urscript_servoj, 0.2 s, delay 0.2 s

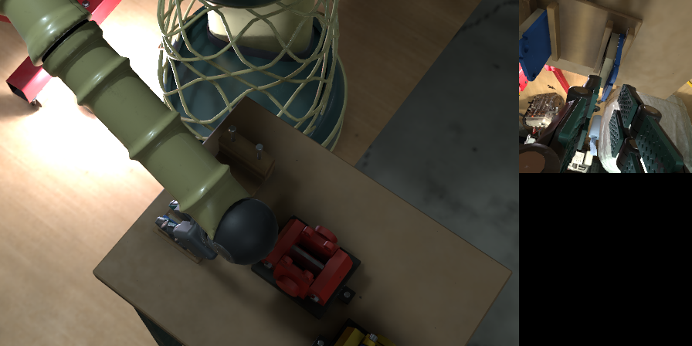R joints 121 -1 53 80 128 100 -5, 713 66 102, -24 -53 -81, 91 -40 0, 22. Torso joints 534. Camera 1081 286 1226, -39 -9 -92, -22 97 -1
servoj([2.1158, -0.0148, 0.9240, 1.3991, 2.2382, 1.7522, -0.0891])
rq_move(205)
set_torso([0.534])

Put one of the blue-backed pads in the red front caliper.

servoj([2.1169, 0.0103, 0.9164, 1.4396, 2.2313, 1.7325, -0.0812])
